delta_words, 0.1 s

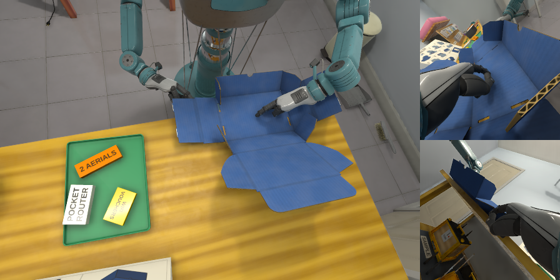R -19 669 345, 53 62 -57, 56 -77 -31, 0, tips 33 78 95, 30 109 121, 6 41 64. L 303 623 318, -7 100 -3, 92 7 39, 0, tips 33 -78 95, 29 -110 121, 6 -40 64. Base. Camera 1449, 12 94 32, 99 -12 0

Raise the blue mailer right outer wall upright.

R right 4 up 22 near 4 tipaway 1 ccw 3 tipleft 2t500500500i500502500m500500500 L right 2 down 8 away 1 tipaway 1 tipright 2t500500500i498508503m500500500 B500500500
